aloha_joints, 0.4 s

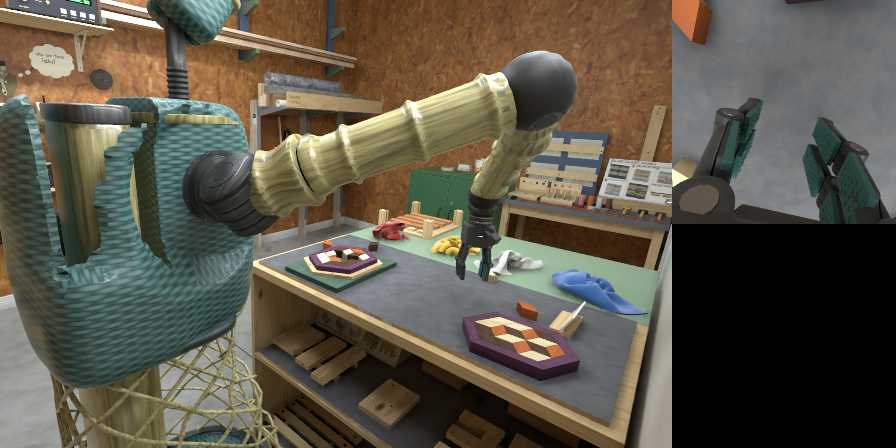R joints 132 52 27 105 -70 -60 -9, 703 -417 97, -1 0 -100, -68 73 1, 54. Torso joints 595. Base. Camera -304 -841 508, 69 68 -27, 71 -70 4
[2.310, 0.908, 0.473, 1.841, -1.224, -1.043, -0.161, 0.48, 0.595, 0.000, 0.000, 0.000]

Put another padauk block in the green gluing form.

[2.314, 0.998, 0.438, 1.677, -1.207, -1.098, -0.303, 0.48, 0.595, 0.000, 0.000, 0.000]
